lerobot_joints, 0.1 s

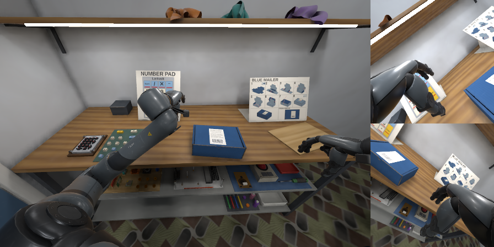R joints 74 102 -70 131 81 -45 35, 548 -249 1018, 8 3 -100, 93 37 8, 75, tips 16 1 124, 28 92 125, 6 92 125, -13 40 66. L joints 23 45 -10 135 10 -90 46, 569 266 1085, 49 10 -87, -85 -17 -50, 84, tips 17 4 123, 28 -96 125, 6 -97 125, -13 -40 66. Torso joints 587. Base. Head 24 36. Camera 130 37 1359, 74 33 -58, 41 -91 0
{"right_j1.pos": 73.7, "right_j2.pos": 102.4, "right_j3.pos": -70.0, "right_j4.pos": 131.5, "right_j5.pos": 80.8, "right_j6.pos": -44.7, "right_j7.pos": 34.9, "right_grip.pos": 78, "right_thumb_x.pos": 16.5, "right_thumb_y.pos": 1.0, "right_thumb_z.pos": 123.6, "right_index_x.pos": 27.7, "right_index_y.pos": 92.1, "right_index_z.pos": 124.8, "right_middle_x.pos": 5.6, "right_middle_y.pos": 92.2, "right_middle_z.pos": 124.7, "right_ring_x.pos": -13.1, "right_ring_y.pos": 40.5, "right_ring_z.pos": 66.4, "left_j1.pos": 22.9, "left_j2.pos": 44.9, "left_j3.pos": -9.9, "left_j4.pos": 135.4, "left_j5.pos": 10.4, "left_j6.pos": -89.6, "left_j7.pos": 46.2, "left_grip.pos": 87, "left_thumb_x.pos": 16.6, "left_thumb_y.pos": 3.7, "left_thumb_z.pos": 123.4, "left_index_x.pos": 28.1, "left_index_y.pos": -96.3, "left_index_z.pos": 124.6, "left_middle_x.pos": 5.6, "left_middle_y.pos": -96.6, "left_middle_z.pos": 124.7, "left_ring_x.pos": -13.1, "left_ring_y.pos": -40.2, "left_ring_z.pos": 66.3, "t1.pos": 587.2, "forward.pos": 0.0, "left.pos": 0.0, "turn_left.pos": 0.0, "pan.pos": 24.1, "tilt.pos": 35.5}

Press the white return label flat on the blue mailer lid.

{"right_j1.pos": 73.7, "right_j2.pos": 102.3, "right_j3.pos": -70.0, "right_j4.pos": 131.4, "right_j5.pos": 80.7, "right_j6.pos": -44.7, "right_j7.pos": 34.8, "right_grip.pos": 78, "right_thumb_x.pos": 16.6, "right_thumb_y.pos": 1.8, "right_thumb_z.pos": 123.6, "right_index_x.pos": 28.1, "right_index_y.pos": 92.3, "right_index_z.pos": 124.8, "right_middle_x.pos": 5.6, "right_middle_y.pos": 92.3, "right_middle_z.pos": 124.7, "right_ring_x.pos": -13.3, "right_ring_y.pos": 40.5, "right_ring_z.pos": 65.9, "left_j1.pos": 21.6, "left_j2.pos": 45.2, "left_j3.pos": -8.5, "left_j4.pos": 135.8, "left_j5.pos": 10.7, "left_j6.pos": -88.6, "left_j7.pos": 45.5, "left_grip.pos": 87, "left_thumb_x.pos": 16.7, "left_thumb_y.pos": 3.6, "left_thumb_z.pos": 123.4, "left_index_x.pos": 27.9, "left_index_y.pos": -96.8, "left_index_z.pos": 124.5, "left_middle_x.pos": 5.6, "left_middle_y.pos": -97.0, "left_middle_z.pos": 124.6, "left_ring_x.pos": -13.3, "left_ring_y.pos": -40.2, "left_ring_z.pos": 66.4, "t1.pos": 587.3, "forward.pos": 0.0, "left.pos": 0.0, "turn_left.pos": 0.0, "pan.pos": 24.0, "tilt.pos": 35.6}
